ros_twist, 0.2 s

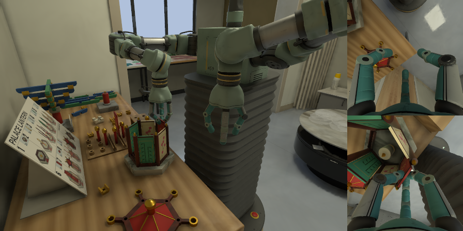R 378 -58 173, 0 0 -100, -99 12 0, 0, tips 0 -10 146, 5 5 145, -4 5 145. L 368 244 240, 0 0 -100, -92 39 0, 62, tips 0 39 147, 33 -20 147, -34 -19 147. Base. Camera 799 552 532, -57 -71 -41, -78 63 -2

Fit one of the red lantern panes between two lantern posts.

right_twist: {linear: {x: -0.005, y: 0.003, z: -0.034}, angular: {x: 0.00, y: 0.00, z: 0.00}}
right_gripper: {position: 0.037}
right_thumb: {thumb_x: 0.000, thumb_y: 0.000, thumb_z: 0.000}
right_index: {index_x: 0.000, index_y: 0.000, index_z: 0.000}
right_middle: {middle_x: 0.000, middle_y: 0.000, middle_z: 0.000}
left_twist: {linear: {x: -0.002, y: 0.000, z: 0.001}, angular: {x: 0.00, y: 0.00, z: 0.00}}
left_gripper: {position: 0.062}
left_thumb: {thumb_x: 0.000, thumb_y: 0.000, thumb_z: 0.000}
left_index: {index_x: 0.000, index_y: 0.000, index_z: 0.000}
left_middle: {middle_x: 0.000, middle_y: 0.000, middle_z: 0.000}
cmd_vel: {linear: {x: 0.000, y: 0.000}, angular: {z: 0.00}}
